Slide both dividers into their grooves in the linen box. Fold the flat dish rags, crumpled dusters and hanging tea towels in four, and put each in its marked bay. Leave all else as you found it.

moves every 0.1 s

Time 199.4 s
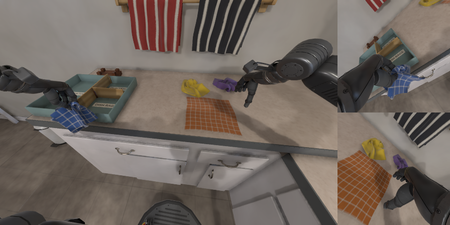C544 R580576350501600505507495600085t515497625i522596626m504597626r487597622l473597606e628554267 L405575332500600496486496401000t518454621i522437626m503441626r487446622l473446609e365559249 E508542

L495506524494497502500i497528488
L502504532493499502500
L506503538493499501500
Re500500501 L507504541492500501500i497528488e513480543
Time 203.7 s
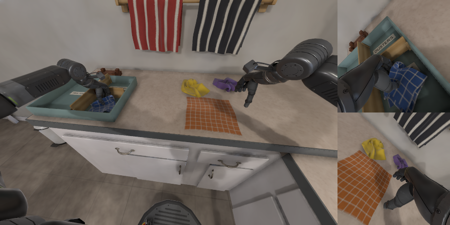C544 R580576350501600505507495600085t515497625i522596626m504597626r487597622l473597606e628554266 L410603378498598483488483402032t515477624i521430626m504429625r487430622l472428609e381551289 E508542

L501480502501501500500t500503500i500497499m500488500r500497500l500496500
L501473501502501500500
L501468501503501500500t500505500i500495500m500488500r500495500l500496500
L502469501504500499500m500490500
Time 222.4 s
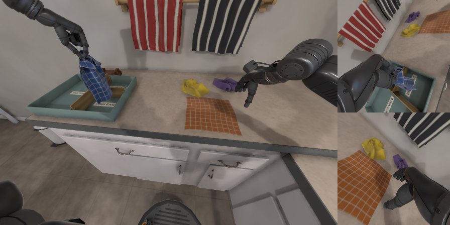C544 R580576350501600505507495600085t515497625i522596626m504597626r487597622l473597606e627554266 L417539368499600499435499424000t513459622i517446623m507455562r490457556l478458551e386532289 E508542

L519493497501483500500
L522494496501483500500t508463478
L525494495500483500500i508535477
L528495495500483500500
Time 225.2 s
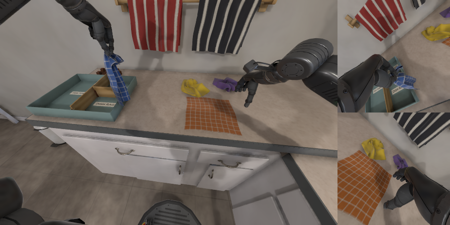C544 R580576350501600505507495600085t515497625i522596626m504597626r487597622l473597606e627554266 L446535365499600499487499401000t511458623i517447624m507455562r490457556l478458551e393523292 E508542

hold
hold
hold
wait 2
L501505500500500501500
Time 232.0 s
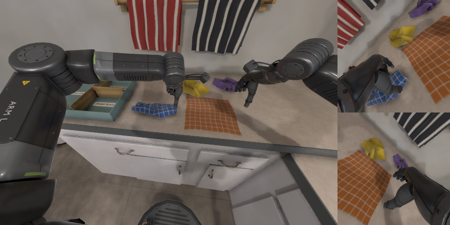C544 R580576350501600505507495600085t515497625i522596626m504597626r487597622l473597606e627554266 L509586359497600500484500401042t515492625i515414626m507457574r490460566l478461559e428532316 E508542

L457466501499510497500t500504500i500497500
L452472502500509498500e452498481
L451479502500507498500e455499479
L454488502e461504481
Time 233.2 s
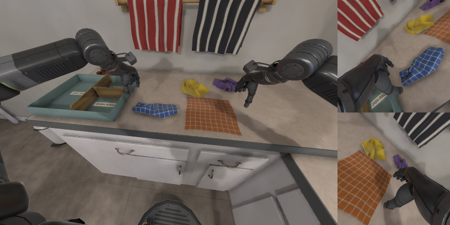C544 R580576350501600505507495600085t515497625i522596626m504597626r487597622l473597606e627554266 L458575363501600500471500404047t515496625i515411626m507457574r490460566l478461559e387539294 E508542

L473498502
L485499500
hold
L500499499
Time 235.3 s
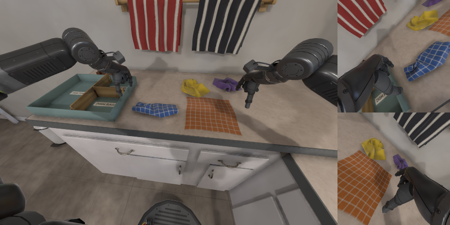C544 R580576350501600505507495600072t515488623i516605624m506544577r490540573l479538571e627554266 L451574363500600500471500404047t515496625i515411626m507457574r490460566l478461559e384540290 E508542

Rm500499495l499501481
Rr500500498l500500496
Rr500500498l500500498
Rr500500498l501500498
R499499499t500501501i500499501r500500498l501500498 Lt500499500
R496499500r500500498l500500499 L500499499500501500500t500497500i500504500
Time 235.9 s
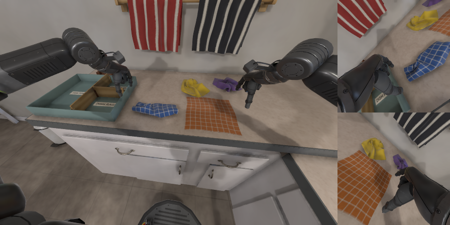C544 R580576350501600505507495600072t515488623i516606623m506543574r490540568l479539560e627554266 L451574364500600500471500404047t515496625i515411626m507457574r490460566l478461559e384540290 E508542

R492499502500499500500t500503501i500497501 Lt500502500i500499500
R487499504499499500500 Lt500499500i500501500
R483499506499498500500t500504501i500496501r500501499 L500499499t500491500i500509500m500500498r500500498l501500499
R479499507499498500500t500505501i500493502r500501499l501501499 L501500500500501500500t500499500i500501500m500500501r500500501l500500501
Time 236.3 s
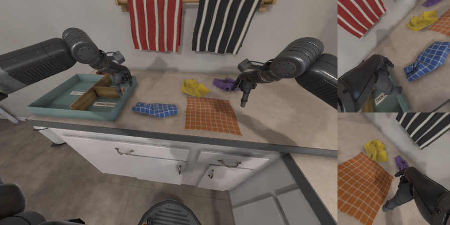C544 R576576352501600504506496600067t515491624i516602625m506543574r490540567l478539560e625554270 L451574364500600500471500404043t515494625i515414626m507457573r490460565l479461559e384540290 E508542

R477500507499498500500t500501500i500496501l501500500 Lr500500501
R476500507499498500500t500503500i500497500 L501501501501501500500t500502499i500496499l500500501
R476500507t500511502i500489502m500500498r500500498l500500499 L501501501501501501500t500499499i500500499
R476501508500498500500t500503500i500498500m500501500r500499500l500501500 L502502501t500495500i500506500m500500499r500500499
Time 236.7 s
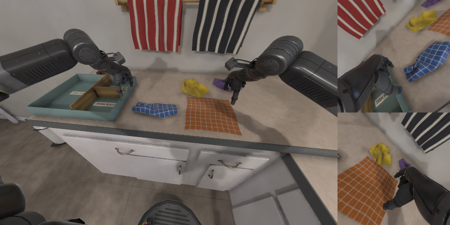C544 R567576355501600503503497600058t515496625i516596626m506543574r490540566l479539559e620553276 L451575364500600500469500405042t515492624i515414625m507457575r490460566l478461560e384540290 E508542

R475501508499498501500t500503499i500497499l500501500e485497517 L503502501500501500500t500499500i500501500
R474502508499498501500t500499499i500502499m500500501r500500501l500500501e485497516 L503502502t500499500i500501500m500499500r499500500
R473501507500498500500t499502499i499499499e484498516 L503502503r500500501
R473502507500498500500t499505500i499497500e483498516 L504502503501501500500t500499500i500501500
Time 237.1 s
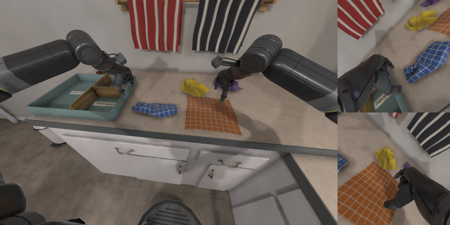C544 R556577358500600502501498600054t515499624i515593626m506544574r490540566l479539560e614552283 L452576365500600500468500405039t515490624i515416625m507456574r490460566l479461560e385540291 E508542

R473503507500498500500t500513501i500487501m500500498r500500498l500500499 L504504503t500498500i500502500
R473503508t500501500i500501500m500500499r500500499l501500500 L504504503t500496500i500505500m500500499r500500499
R472502508500498500500t500504500i500497500m500500501r500501500 L503504504t500501500i500501500m499500500
R472503507t500501499i500501499r500500501 L503504504t500498500i500503500
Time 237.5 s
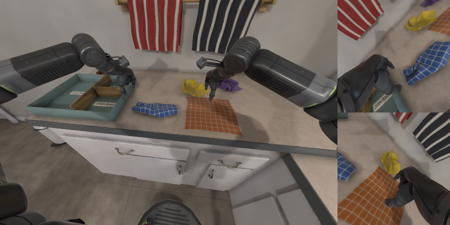C544 R546579362500600501498499600045t515506625i515588626m506543573r490540565l479539559e607552289 L453578367500600501468501405035t515488624i515420625m506456574r490460566l479461560e386541293 E508542

R471503507500498500500i500494500m500500501 L504505504t500492500i500508500m500500498r500499498l500500498
R471504507500498500500t500504500i500497500 L505505504500501500500t500498500i500501500m500501500r500500501l501500500
R471504507t500505500i500496500 L505505504t500495500i500506500r500500501
R470504507500498501500t500505500i500497499 L505505505t500501500i500498500m500500501l500500501
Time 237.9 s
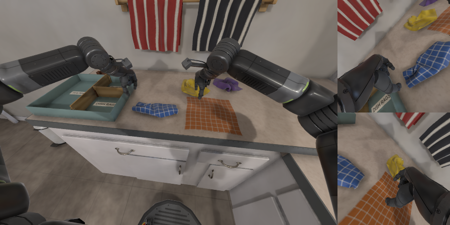C544 R534581365500600501496499600038t515511624i515583626m506544574r490540566l479539560e598552295 L455580369500600500467500406030t515484624i515423625m506457574r490460566l479461559e388541294 E508542

R468505508i500496500e475497513 L505507506t500498500i500501500
R463508509500498500500t500503500i500495500e470499514 L507510509t500496500i500504500r500500499
R459511509t500503500i500495500e466501514 L509513511t500499500i500501500r499500500
R457515509500498500500t500504500i500495500 L509516513t500498500i500502500r499500500
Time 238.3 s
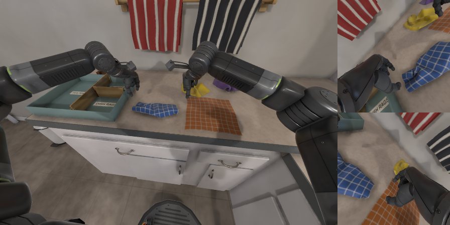C544 R520584369500600500493500600031t515515624i515578626m506543574r490540566l479539560e586552301 L457585373500600500467500406025t515481624i515426625m506456574r490460566l478461559e390543297 E508542

R462517508501498500500t500504500i500495500 L509519512t501486498i501513498m500500498r500500498l501500499
R471520506t500504500i500495500 L507522509t500497500i500503500m500500501r501500500l501500500
R482523503t500504500i500495500 L506524505t500491499i500508499m500501500
R492528501t500504500 L503526502t499503501i499496501m500500501r500500501l500500501
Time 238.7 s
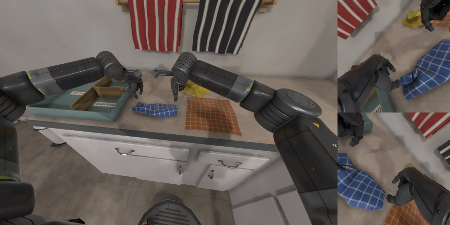C544 R509591371500600501492499600025t515519624i515573625m506543574r490540566l479539560e576556304 L460592377500600500467500406015t516474624i516432625m506457573r490460565l479461559e393546301 E508542

R498530499t500504500 L502527500
R500528499t501508499i501491498m500500499r500500498l500500499 L501525499e500507501
R501521499t500499500i499500500r500500499 L501519499
R501511498t500500501m500500501r500500501l499500500 L501509498
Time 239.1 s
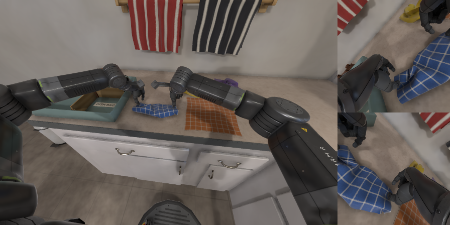C544 R507603372500600501492499600015t516525624i516567625m506543574r490540565l479539559e576562304 L460603378500600500467500406018t515476625i515430625m506457574r490460566l479461560e393549301 E508542

R501504498t499498501i499504501m500500501r500500501l500500501
hold
hold
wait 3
L502499500
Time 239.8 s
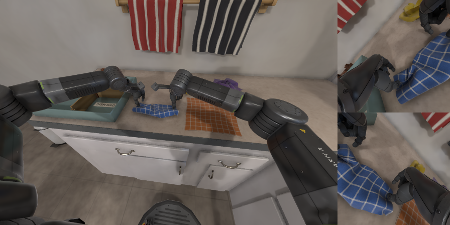C544 R507605372500600501492499600019t515523625i515570626m506543574r490540566l479539560e576563304 L460605378500600500467500406018t515476625i515430625m506457574r490460566l479461560e393550301 E508542

R502498499
hold
hold
R501499498
hold
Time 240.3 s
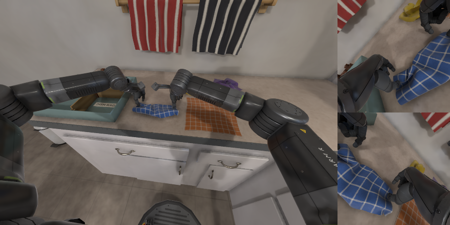C544 R507605372500600501492499600019t515523625i515570626m506543574r490540566l479539560e576563304 L460605378500600500467500406018t515476625i515430625m506457574r490460566l479461560e394550302 E508542

R501500499
R501501499 L500500499
L500501499
R500501498 L501502499
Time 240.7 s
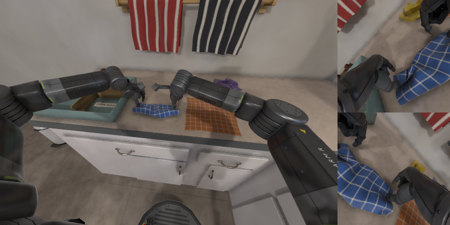C544 R507605372500600501492499600019t515523625i515570626m506543574r490540566l479539560e576563304 L460605378500600500467500406018t515476625i515430625m506457574r490460566l479461560e394550302 E508542

R501502499 L501501498
R501502499 L501501498
R501502499 L501501499
L501502499
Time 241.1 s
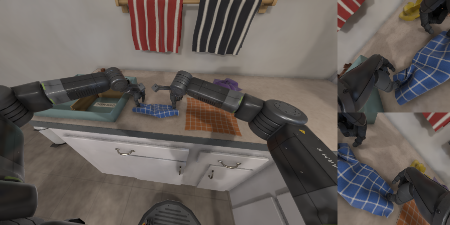C544 R507606372500600501492499600019t515523625i515570626m506543574r490540566l479539560e576564304 L460607378500600500467500406018t515476625i515430625m506457574r490460566l479461560e394550302 E508542

R501502499
R501502499 L501501499
R501502498 L501501499
R501501498 L501502499
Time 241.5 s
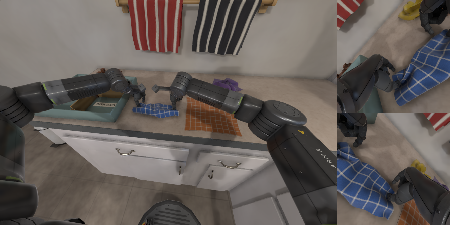C544 R507607372500600501492499600019t515523625i515570626m506543574r490540566l479539560e576565304 L460608378500600500467500406018t515476625i515430625m506457574r490460566l479461560e394551302 E508542

R501502499 L500502499
L500502499
hold
Rt501499500 L501502499
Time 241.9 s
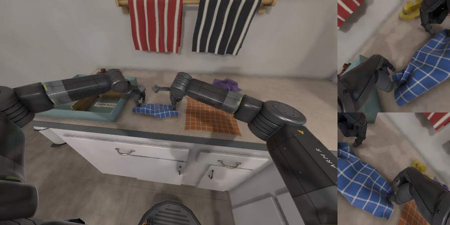C544 R507607372500600501492499600018t515523625i515570626m506543574r490540566l479539560e576565304 L460608378500600501467501406018t515476625i515430625m506457574r490460566l479461560e394551302 E508542

Rt501499499
Lt501501500
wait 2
R500501499499500500500 L500502499499500501500t501501500
R500501499497500500500t501500501 L500501499498500501500
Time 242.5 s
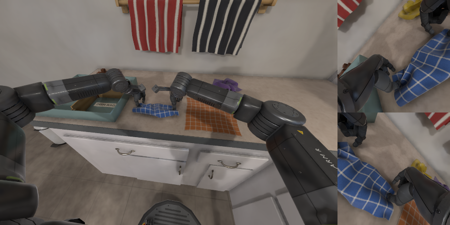C544 R507608372500600500492500600019t515523623i515570626m506543574r490540566l479539560e576565304 L460608378499600500467499406019t515477624i515430625m506457574r490460566l479461560e394551303 E508542

R500501499497499500500 L501501499497500501500
R501501499497500500500t501502501i500498500 L501501499497500501500t501500500i500501500
R501501499t501503500i501495499l500500499 Lt500493499i501507499r500500499l500500499
Rt501509498i502488497m500500497r500501498l500500498 L501502498t501485497i502514497m500500497r500500497l500500497
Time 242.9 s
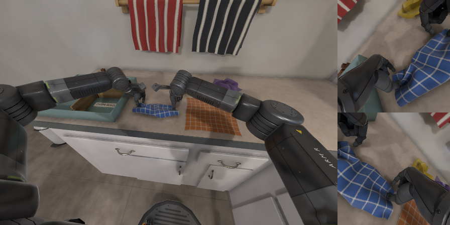C544 R507608372500600497492503600016t515525624i515568625m506543574r490540566l479539559e575565304 L460608378499600497467497406015t516474624i515432625m506457574r490460566l478461559e395551303 E508542

Rt500501500i500499500m500500499r500500499l500499500 Lt501479494i503522493l501500497
Rm500500501r500500501l500500501 Lt501485496i502516495m500500497r500500497
Rt500504500i500499500m500500501r500500501l501500500 Lt500489497i501511497m500500497r500500497l501499497
Rt501513497i501488497m500500497r500500497l501501498 Lt500496500i500503500m500500497
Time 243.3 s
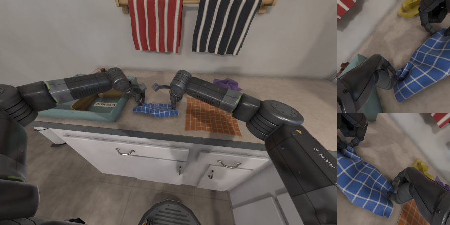C544 R507608372500600496492504600010t515529624i516564625m506543574r490540566l479539559e575565304 L460608378499600497467496406000t516461621i517446622m506456569r490460562l479460555e395551303 E508542

Rt501518495i502483495r500500497 L501500499t500500501i500500501m500500497r500500497
R501501499t500496501i499505501m500500501r500500501l500500501 L501501499t500501501i500499501m500500497r500500497l500500498
R501501499t499488503m500500502r500500502 Lt500502501i500498501m500500497l500500498
Rt499485503i498514503 Lt499503501i499497501r500499499l500499498
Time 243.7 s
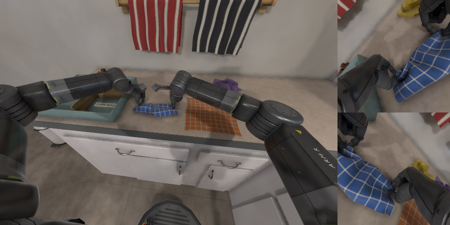C544 R507608372500600497492503600006t515532623i516563624m506543573r490540566l479539559e575565304 L460608378499600497467496406000t516462622i517445623m506456566r490460559l479460553e395551303 E508542

Rt499487503m500500501 L500502499t499504502i499497502m500499500r500498500l500499500
Rt499497501i499504501 Lm500500501l500500501
Rt500507499i500497500l500500499 Lt500505501i499495501m500500502r500500502l500500502
Rt501515496i501489497m500500497r500500498l500500498 Lt500507501i499493501m500501505r500502503l500500503
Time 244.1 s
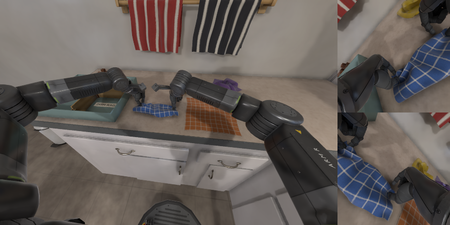C544 R507608373500600497492503600011t515529624i515566625m506543574r490540566l479539559e575565305 L460608378499600497467497406000t515463623i516444624m507456567r490459560l478459554e395551304 E508542

R501502499t502520494i502483495r500500497l501500497 Lt500508501i499491501m500500504r500501506l500501503
Rt502514496i502486496m500500497 L501502498i499492502
Rt501503500i501497500m500500497r500500497l501501497 Lt500507502i499492502m500500502l500500502
Rt500500501i500500501m500500497r500500497 L501502498t500506501i498492502m500500502r500500502l500500502
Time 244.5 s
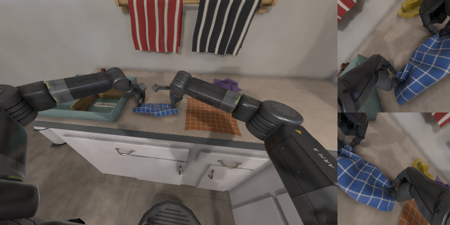C544 R507608372500600496492504600000t516541622i517556623m507543569r490540562l479540556e575565304 L460608378499600497467497406007t515470624i516440624m507457571r490460565l478460557e395551304 E508542

R501500499t500499501i500501501m500500497l500500498 Lt500505501i498491502m500500502
R501501499t500498501i499502501m500500497r500500497l500500498 L500502499m500500502
Rr500501498 L500502499i498491502m500500502l501501502
Rt500497502i499503501m500501499l500501499 L500501499
Rt500496502m500501501r499501501l500500501
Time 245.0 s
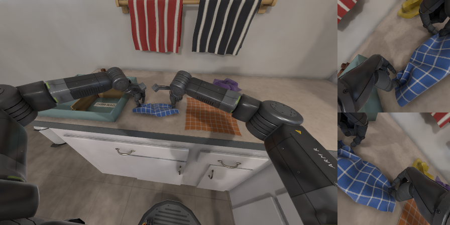C544 R507608372500600497492503600000t515540622i516557624m507543566r491541559l479540553e575565305 L460608378499600497467497406012t515473625i515437625m507457574r490460566l479461560e395551304 E508542

Rm500500502 Lt500499500i499497501
Rt500495501i500503501m500499503r500500502 Lt501492499i501506499m500500499r500500499l500500499
Rt499493501i499503501m500499504r500500502l500500502 Lt501484496i502513496m500500497r500500497l500500498
Rt499492501i499504501m500499504 Lt502480494i503519494l501500497
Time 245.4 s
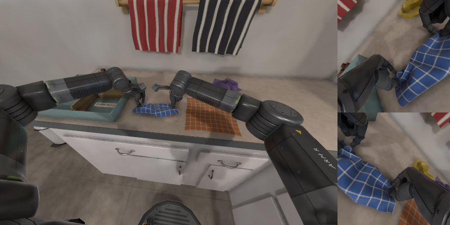C544 R507608372500600497492503600000t515538623i516559624m507543569r490541561l478540555e575565304 L460608378499600497467497406003t515467624i516440625m507457573r491460565l479461559e395551303 E508542

Rt499494501i499502501m500499503r500500502 Li502514495m500500497r500500497
R502501499i500504501m499501504r500499505l501499504 Lt502484493i503515493m500500497r500500497l501500497
Rt500502500i500499500m499501502r500499504l501499503 L501500499t502485494i503514494m500500497
Rt501508498i501493498m500501499r499500500l501500500 L501501499t501486495i502513495m500500497r499500497l500500497
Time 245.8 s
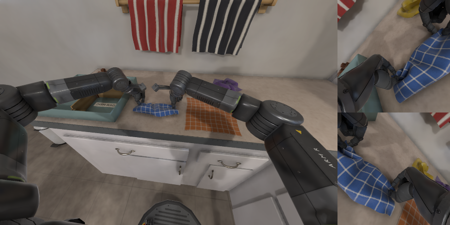C544 R507608372500600496492503600002t515535623i516559625m506543574r490540565l479539559e575565304 L460608378499600497467496406000t516461622i518446623m507456569r491460561l480461556e395551303 E508542

Rt502513496i502488496m500500497r500500497l500500497 Lt501488496i501511495m500500497r499500497
R501501499t501511497i501490497m500500497l501500497 Lt500491498i500509497m500500497l500500498
Rt501506498i501495498m500500497r500500497l501500498 L500502499t500495499i500505499m500500497r500499497l500499498
R501501499t500504499i500497499m500500497r500500497l501501498 Lt500498500i500503500m500500497
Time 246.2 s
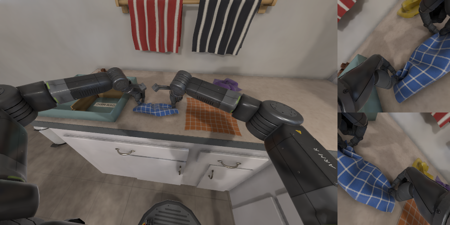C544 R507608372500600496492504600000t515540622i516555624m506543570r490540562l479539556e575565304 L460608378499600497467496406000t516461623i517446624m507456565r490460558l479461553e395551304 E508542

Rt501507498i501494498m500500497l500500498 L500502499t500495498i500506498m500499498
Rt501512496i502489496m500500497r500500497l500500498 L500502499t501495499i501505499r500499499l500499499
Rt502518493i503483493m500500497l500500498 Lt501491497i502508497r500498500
R501502499t503526488i505476487m500500497r500501498 Lt502483494i503515493l500499500
